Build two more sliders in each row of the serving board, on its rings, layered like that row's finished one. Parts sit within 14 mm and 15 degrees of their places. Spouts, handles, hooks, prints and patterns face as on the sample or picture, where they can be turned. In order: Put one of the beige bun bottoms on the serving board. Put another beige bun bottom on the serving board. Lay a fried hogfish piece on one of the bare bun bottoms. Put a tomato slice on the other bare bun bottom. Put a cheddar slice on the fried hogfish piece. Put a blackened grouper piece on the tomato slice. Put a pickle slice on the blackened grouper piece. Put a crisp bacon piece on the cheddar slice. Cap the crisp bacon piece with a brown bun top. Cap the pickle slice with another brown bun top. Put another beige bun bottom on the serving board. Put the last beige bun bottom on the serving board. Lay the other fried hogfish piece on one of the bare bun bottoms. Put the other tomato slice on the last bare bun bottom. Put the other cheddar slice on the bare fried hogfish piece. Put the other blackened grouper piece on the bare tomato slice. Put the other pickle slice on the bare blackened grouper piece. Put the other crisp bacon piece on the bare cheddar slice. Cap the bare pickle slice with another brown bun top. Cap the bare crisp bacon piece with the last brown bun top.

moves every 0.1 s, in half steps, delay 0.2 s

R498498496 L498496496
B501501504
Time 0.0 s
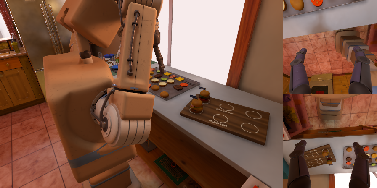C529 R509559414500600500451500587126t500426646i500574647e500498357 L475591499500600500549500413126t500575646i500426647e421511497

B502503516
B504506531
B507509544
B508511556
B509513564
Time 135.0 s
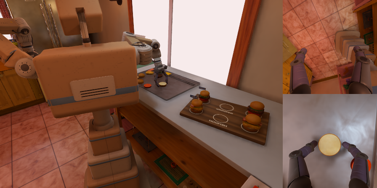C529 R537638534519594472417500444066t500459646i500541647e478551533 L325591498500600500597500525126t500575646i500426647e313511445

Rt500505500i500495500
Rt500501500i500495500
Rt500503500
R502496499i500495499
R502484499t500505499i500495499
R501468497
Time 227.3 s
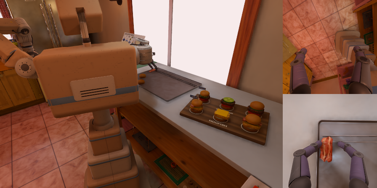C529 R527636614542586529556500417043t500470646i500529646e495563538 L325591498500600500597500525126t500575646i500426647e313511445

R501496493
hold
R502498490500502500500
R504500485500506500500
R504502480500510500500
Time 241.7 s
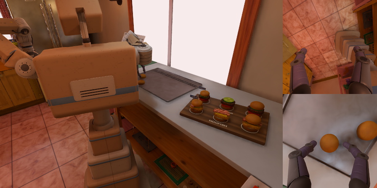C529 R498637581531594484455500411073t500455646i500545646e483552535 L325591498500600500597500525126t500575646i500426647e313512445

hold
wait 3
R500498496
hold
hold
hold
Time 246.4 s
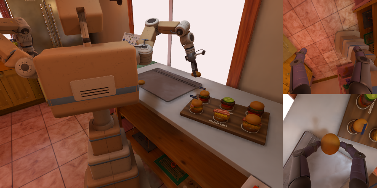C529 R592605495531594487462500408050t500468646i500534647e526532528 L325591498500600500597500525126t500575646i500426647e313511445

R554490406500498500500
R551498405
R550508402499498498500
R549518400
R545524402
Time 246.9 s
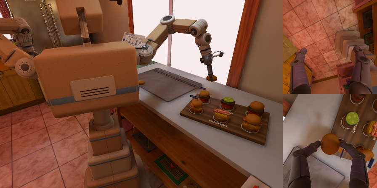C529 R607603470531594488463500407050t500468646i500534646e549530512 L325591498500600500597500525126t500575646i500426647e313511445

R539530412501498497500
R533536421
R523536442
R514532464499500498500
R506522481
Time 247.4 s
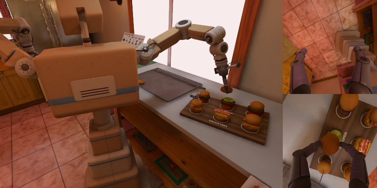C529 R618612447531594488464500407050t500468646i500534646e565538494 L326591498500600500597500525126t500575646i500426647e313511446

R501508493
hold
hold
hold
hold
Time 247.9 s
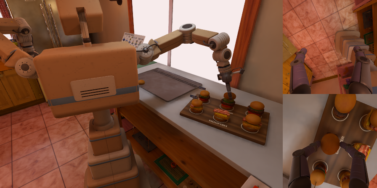C529 R620617443532594488464500407050t500468646i500534646e566540493 L325591499500600500597500525126t500575646i500426647e313511446

hold
R497496499
hold
R496496497
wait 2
R499508498i500494499
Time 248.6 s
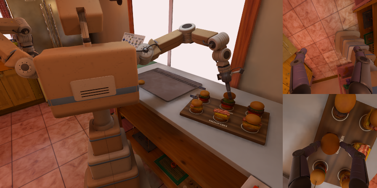C529 R619616444532594488464500407050t500468646i500534646e566539493 L326591498500600500597500525126t500575646i500426647e313511446

R496520497
R498520496
R499512498
hold
hold
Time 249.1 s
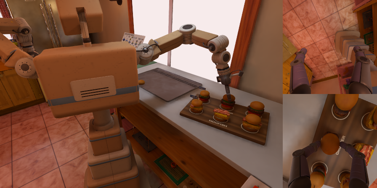C529 R619621444532594488464500407049t500468646i500534646e567541493 L326591498500600500597500525126t500575646i500426647e313511446

hold
Rt500502500i500497500
Rt500499500i500501500
R499494498t500498500i500502500
R499490498t500496500i500504500
R499478498t500489500i500510500
R496460500t500489500
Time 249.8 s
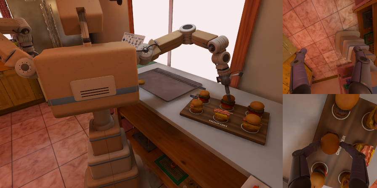C529 R619619444532594488464500407055t500465646i500536646e566541493 L326591498500600500597500525126t500575646i500426647e313511446

R483436511500504500500
R467424523500512500500e462446532
R446436545500520500500e440436554
R425458560501526502500
R416476569501528502500
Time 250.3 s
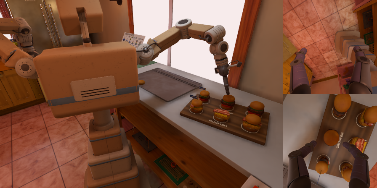C529 R610604451531594485455501411073t500455646i500544647e558530501 L325591498500600500597500525126t500575646i500426647e313512446

R417488570499530503500
R415494571499530503500
R410496571501532502500
R410498571501532502500
R410500571499532503500
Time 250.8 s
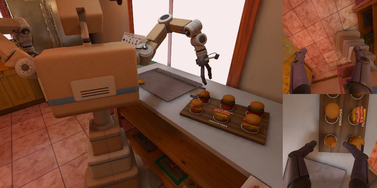C529 R590602469527594478434501425073t500455646i500544646e534528522 L325591499500600500597500525126t500575646i500426647e313511446

R412506570500530504500
R414512569502530504500
R416516569501532502500
R417518570501532502500
R417520570501530502500
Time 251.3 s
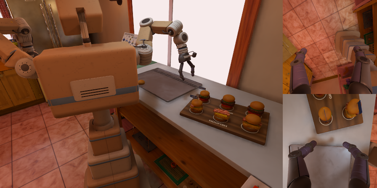C529 R564605490518594471414501449073t500455646i500544646e505534533 L325591498500600500597500525126t500575646i500426647e313511445

R417522570501530502500
R416522569501530502500e422502487
R416520569501530502500e433480477
R418520569501530502500e447474475
R420520569501530502500e463470476
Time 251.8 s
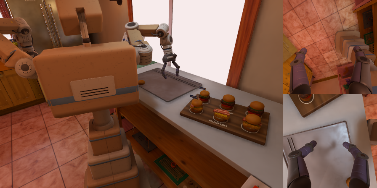C529 R541611509510594467403501474073t500455646i500544646e482535531 L325591498500600500597500525126t500575646i500426647e313511445

R418520569501530502500e476470478
R419520571503530501500e490466480
R420520569503530501500e501476488
R420520569503530501500e504488496
R420520569503530501500
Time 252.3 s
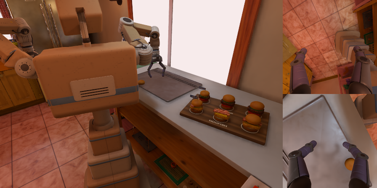C529 R520616527501594465400501499073t500455646i500544646e475528526 L325591498500600500597500525126t500575646i500426647e313511445

R418522569504532503500
R426524566502530504500
R432528561502528504500
R452530544503520501500
R470532526503512501500
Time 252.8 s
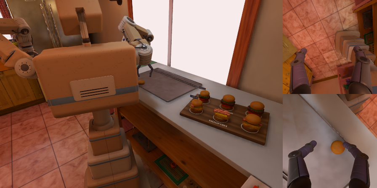C529 R498623545492594466403501525073t500455646i500544646e479529527 L325591498500600500597500525126t500575646i500426647e313511445

R489520510
hold
R504500498501502502500
hold
R501498497
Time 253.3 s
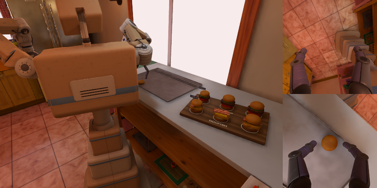C529 R494628549490594467405500530073t500455646i500544646e480532529 L325591498500600500597500525126t500575646i500426647e313511445

hold
hold
R504498498
R505498497
hold
hold
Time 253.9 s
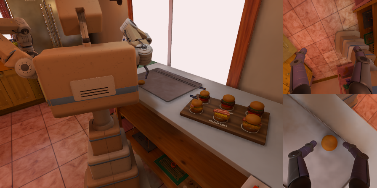C529 R495628549490594467405500530073t500455646i500544646e480532529 L325591498500600500597500525126t500575646i500426647e313511445

hold
R501516502
R502534504
R501540502
R502536499
R501526497
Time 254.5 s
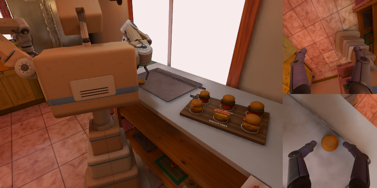C529 R495633549489594467405500530073t500455646i500544646e481537531 L325591498500600500597500525126t500575646i500426647e313511445

R501516497
R501508497
hold
hold
Rt500505500i500495500
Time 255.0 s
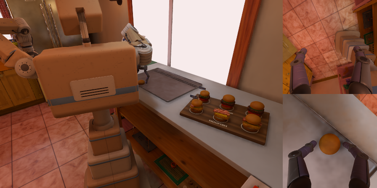C529 R494638549489594467405500530073t500455646i500544646e481540532 L325591498500600500597500525126t500575646i500426647e313511445

hold
Rt500505500i500495500
Rt500505500i500495500
Rt500505500i500495500
Rt500505500i500495500
Rt500501500i500495500
Rt500503500
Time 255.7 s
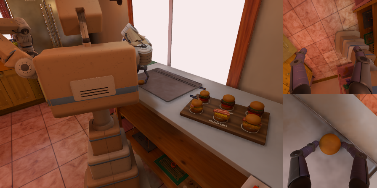C529 R494638549489594467405500530058t500463646i500537647e481540532 L325591498500600500597500525126t500575646i500426647e313511445

R502496499t500504499i500494499
R504486498t500505499i500494499
R503470496
R504448494
R512432488500498500500
R532432466500494500500
R553442445500490500500
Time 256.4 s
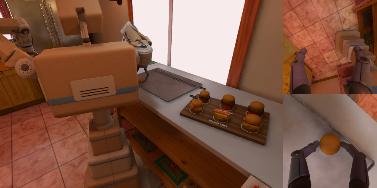C529 R496629549490594468405500530056t500464646i500536646e480533529 L325591498500600500597500525126t500575646i500426647e313511445

R566460430500488500500
R572474424498488501500
R575480421497488499500
R573480422497486499500
R574480419497486499500
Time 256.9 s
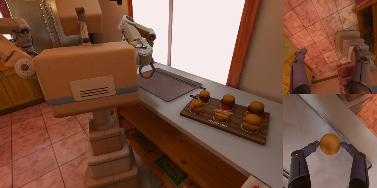C529 R512618531493594467402499520055t500464646i500536646e478527526 L325591498500600500597500525126t500575646i500426647e313511445

R574482419499486498500e518498505
R572482420499486498500
R571480418497486499500
R573480417497486499500
R573480417497486499500
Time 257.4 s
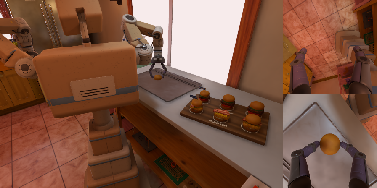C529 R530614512496594467400499509054t500464646i500535646e483526527 L325591498500600500597500525126t500575646i500426647e313511445

R572480415497486499500
R571480414498486496500
R571480414498486496500e565492501
R569478414497486499500t500504500i500494500
R568478413497486499500
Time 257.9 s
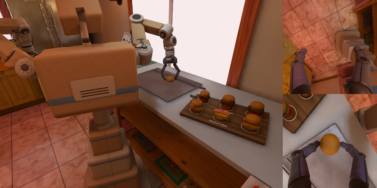C529 R550608488501594467400500496054t500465646i500535646e499524529 L325591498500600500597500525126t500575646i500426647e313512445

R568480413499486498500
R566480412499486498500
R565482410497486499500
R566486412496486497500
R562492413499486498500
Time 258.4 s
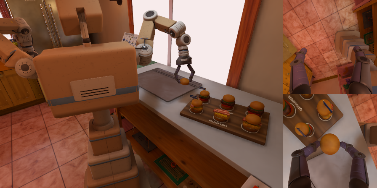C529 R566604467505594467401499484053t500465646i500534647e524521523 L325591498500600500597500525126t500575646i500426647e313512445

R561496412499486498500t500505499i500494499
R561502412499486498500
R560508410499486498500
R558514411499486498500e572510429
R558524411499486498500
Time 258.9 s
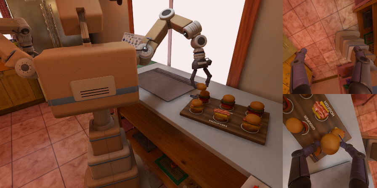C529 R585604442509594468404499471052t500466646i500534647e548522507 L325591498500600500597500525126t500575646i500426647e313512445

R556532414498486496500
R547538428498488496500
R538542441499492498500e551560455
R525540461501494497500e540564473
R514530478e525552488
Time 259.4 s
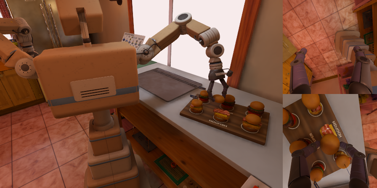C529 R597612423512594469408499461051t500466646i500534647e565531489 L326591498500600500597500525126t500575646i500426647e313512446

R504516489
hold
hold
hold
hold
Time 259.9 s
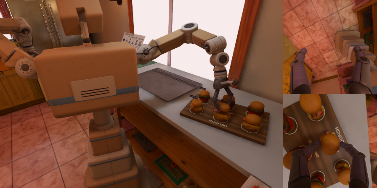C529 R600618419514594469409500459051t500466646i500534647e568538487 L325591499500600500597500525126t500575646i500426647e313511446

hold
hold
R496498497
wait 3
R498508496
R498520496
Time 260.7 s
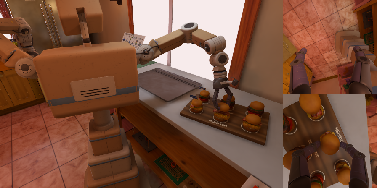C529 R600618419514594469409500459051t500466646i500534646e568538487 L325591499500600500597500525126t500575646i500426647e313511446

R499520498
R499512498
hold
hold
hold
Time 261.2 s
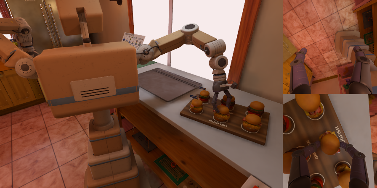C529 R600622419514594469409500459051t500466646i500534646e569540487 L325591499500600500597500525126t500575646i500426647e313511446

Rt500502500i500497500
R499496498t500499500i500500501
Rt500498500i500502500
R499492498t500496500i500504500
R498482496t500489500i500510499
R498468496i500510499
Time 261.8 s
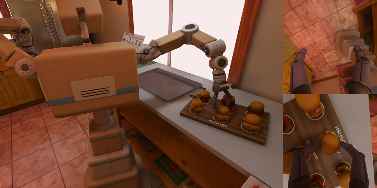C529 R600621419514594469409500459057t500463646i500536647e568540487 L326591499500600500597500525126t500575646i500426647e313511446

R496448502t500492500i500508500
R493430508
R479424521
R467426537
R461440544
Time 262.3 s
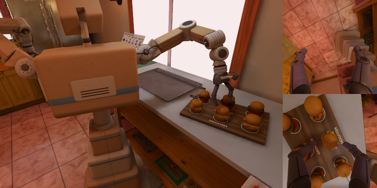C529 R598607421515594469409501459075t500454646i500546647e565533491 L326591498500600500597500525126t500575646i500426647e313511446

R460454546
R469466536
R478478524
R489490510
hold
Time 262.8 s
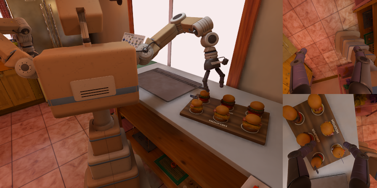C529 R589596432515594469409501459075t500454646i500546647e555526501 L325591499500600500597500525126t500575646i500426647e313511446

hold
hold
hold
hold
hold
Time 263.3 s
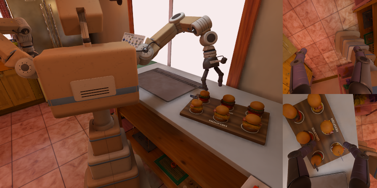C529 R589596432514594469409500459075t500454646i500546647e555526502 L325591498500600500597500525126t500575646i500426647e313511446

hold
hold
hold
hold
hold
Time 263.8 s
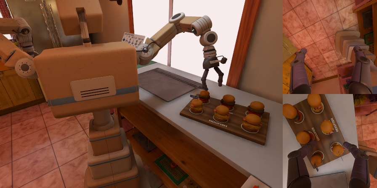C529 R589596432514594469409500459075t500454646i500546647e555526502 L325591498500600500597500525126t500575646i500426647e313511446

done
